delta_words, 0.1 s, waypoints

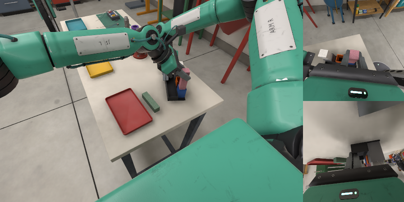R 67 458 504, 3 70 -71, 100 0 4, 2. L 132 365 421, 73 69 3, 4 0 -100, 25. Camera 486, 0 78 62, 100 0 0

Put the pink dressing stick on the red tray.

R right 0 tipaway 0 close 2 L up 29 tipaway 0 close 25
